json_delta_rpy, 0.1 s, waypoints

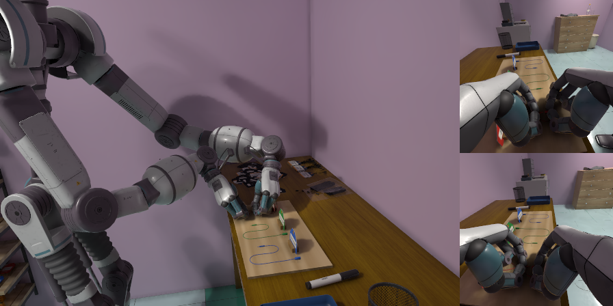R 578 54 8, 57 3 -82, 1 -100 -4, 0, tips 25 47 133, 28 67 136, 9 55 79. L 612 62 6, -44 -12 -89, -31 95 3, 0, tips 25 -48 132, 29 -65 135, 9 -56 79. Base. Camera 622 -949 535, -8 96 -28, 99 6 -8

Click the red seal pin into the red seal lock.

{"right": {"position": {"x": 0.7, "y": 0.9, "z": -1.8}, "rotation": {"roll": 0.2, "pitch": -1.3, "yaw": 0.0}, "thumb": {"thumb_x": 0.6, "thumb_y": 8.9, "thumb_z": -4.0}, "index": {"index_x": 1.3, "index_y": -8.4, "index_z": -4.5}, "middle": {"middle_x": 0.0, "middle_y": 1.0, "middle_z": -1.0}}, "left": {"position": {"x": -0.9, "y": -0.1, "z": -2.0}, "rotation": {"roll": 0.6, "pitch": -5.1, "yaw": -2.0}, "thumb": {"thumb_x": 0.1, "thumb_y": -6.4, "thumb_z": -2.5}, "index": {"index_x": 0.2, "index_y": 7.3, "index_z": -3.9}, "middle": {"middle_x": 0.0, "middle_y": 0.9, "middle_z": -0.1}}, "base": {"forward": -0.1, "left": -0.2, "turn_left": 0.0}}
